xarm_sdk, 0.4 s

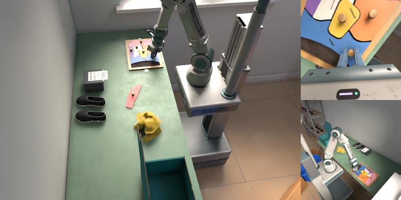R 282 -279 834, 12 -16 -98, -82 -58 0, 17. Base. Camera 535 1014 1936, -12 -63 -77, -99 16 1
arm.set_servo_cartesian([282.2, -278.7, 833.6, -179.7, -11.8, -54.8])
arm.set_gripper_position(129)
base.move(0.0, 0.0, 0.0)

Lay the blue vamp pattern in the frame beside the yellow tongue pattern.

arm.set_servo_cartesian([280.6, -282.1, 830.7, -179.6, -11.9, -54.9])
arm.set_gripper_position(2)
base.move(-0.1, 0.0, 0.0)
